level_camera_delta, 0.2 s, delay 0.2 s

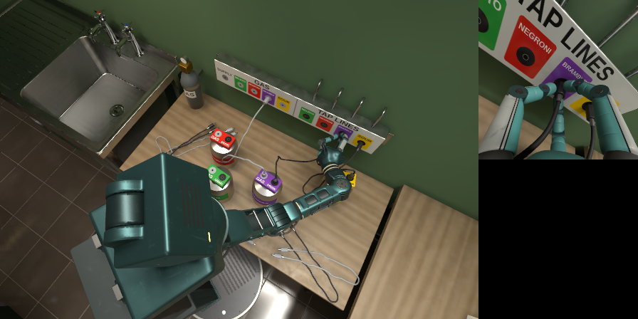R 375 1003 536, 46 19 87, 88 -17 -44, 16, tips 0 -13 149, 16 9 151, -15 8 152. Base. Camera 1293, -2 91 41, 100 2 0

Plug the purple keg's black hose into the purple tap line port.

R497499495500500500520t500486502i509505501m491505500 B500500500
